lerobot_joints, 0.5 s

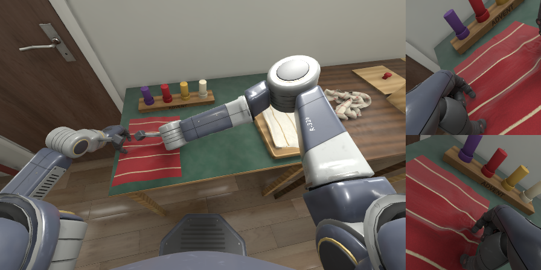R joints -7 93 -115 89 51 -66 109, 452 123 18, 1 9 -100, 100 10 1, 27, tips 15 17 125, 15 76 125, 7 44 74, -10 40 66, -21 39 60. L joints 94 60 -97 115 50 -60 25, 431 315 18, 1 -9 -100, -100 0 -1, 26, tips 15 -18 124, 15 -75 126, 6 -43 74, -10 -41 66, -21 -39 60. Torso joints 466. Base. Head 0 55. Camera 105 2 556, 57 0 -82, 0 -100 0
{"right_j1.pos": -7.0, "right_j2.pos": 92.6, "right_j3.pos": -114.8, "right_j4.pos": 89.1, "right_j5.pos": 51.3, "right_j6.pos": -66.4, "right_j7.pos": 108.8, "right_grip.pos": 29, "right_thumb_x.pos": 14.9, "right_thumb_y.pos": 17.3, "right_thumb_z.pos": 124.6, "right_index_x.pos": 14.8, "right_index_y.pos": 75.9, "right_index_z.pos": 125.3, "right_middle_x.pos": 6.6, "right_middle_y.pos": 43.7, "right_middle_z.pos": 73.7, "right_ring_x.pos": -9.9, "right_ring_y.pos": 40.0, "right_ring_z.pos": 65.9, "right_little_x.pos": -21.3, "right_little_y.pos": 38.9, "right_little_z.pos": 59.7, "left_j1.pos": 94.0, "left_j2.pos": 60.0, "left_j3.pos": -97.0, "left_j4.pos": 114.8, "left_j5.pos": 49.7, "left_j6.pos": -59.8, "left_j7.pos": 25.0, "left_grip.pos": 27, "left_thumb_x.pos": 14.7, "left_thumb_y.pos": -18.0, "left_thumb_z.pos": 124.5, "left_index_x.pos": 15.4, "left_index_y.pos": -75.2, "left_index_z.pos": 125.7, "left_middle_x.pos": 6.1, "left_middle_y.pos": -43.3, "left_middle_z.pos": 74.3, "left_ring_x.pos": -9.8, "left_ring_y.pos": -40.6, "left_ring_z.pos": 65.7, "left_little_x.pos": -21.0, "left_little_y.pos": -39.5, "left_little_z.pos": 59.8, "t1.pos": 465.6, "forward.pos": 0.0, "left.pos": 0.0, "turn_left.pos": 0.0, "pan.pos": 0.0, "tilt.pos": 55.0}

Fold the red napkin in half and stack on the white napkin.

{"right_j1.pos": -7.0, "right_j2.pos": 92.1, "right_j3.pos": -115.0, "right_j4.pos": 88.8, "right_j5.pos": 50.7, "right_j6.pos": -66.1, "right_j7.pos": 109.0, "right_grip.pos": 27, "right_thumb_x.pos": 15.2, "right_thumb_y.pos": 19.9, "right_thumb_z.pos": 124.5, "right_index_x.pos": 14.8, "right_index_y.pos": 73.9, "right_index_z.pos": 125.2, "right_middle_x.pos": 6.6, "right_middle_y.pos": 43.7, "right_middle_z.pos": 73.8, "right_ring_x.pos": -9.9, "right_ring_y.pos": 39.9, "right_ring_z.pos": 65.9, "right_little_x.pos": -21.1, "right_little_y.pos": 39.0, "right_little_z.pos": 59.7, "left_j1.pos": 94.2, "left_j2.pos": 59.5, "left_j3.pos": -97.5, "left_j4.pos": 114.4, "left_j5.pos": 49.1, "left_j6.pos": -59.3, "left_j7.pos": 24.7, "left_grip.pos": 26, "left_thumb_x.pos": 14.9, "left_thumb_y.pos": -20.6, "left_thumb_z.pos": 124.4, "left_index_x.pos": 15.4, "left_index_y.pos": -72.8, "left_index_z.pos": 125.7, "left_middle_x.pos": 6.1, "left_middle_y.pos": -43.2, "left_middle_z.pos": 74.3, "left_ring_x.pos": -9.8, "left_ring_y.pos": -40.4, "left_ring_z.pos": 65.9, "left_little_x.pos": -20.8, "left_little_y.pos": -39.5, "left_little_z.pos": 59.5, "t1.pos": 465.2, "forward.pos": 0.2, "left.pos": -0.2, "turn_left.pos": 0.0, "pan.pos": 0.0, "tilt.pos": 54.9}
